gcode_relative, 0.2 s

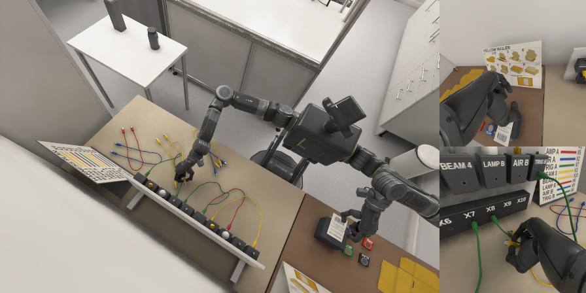R 596 -483 33, 39 36 -85, 68 -74 0, 2, tips 18 34 106, 18 57 108, 7 45 63, -10 42 56, -22 42 51. L 468 177 321, 16 -23 -96, -82 -57 0, 12, tips 17 -28 106, 17 -66 108, 7 -43 74, -10 -40 66, -22 -39 59. Base. Camera 812 -245 1105, -42 -16 -89, -53 85 9

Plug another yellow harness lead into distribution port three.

T1 G91 G1 X-13.8 Y-0.2 Z18.6 A0.9 B-0.9 C-1.5 S0.0
T2 G91 G1 X0.3 Y0.0 Z-0.1 A0.0 B0.0 C0.0 S12.3
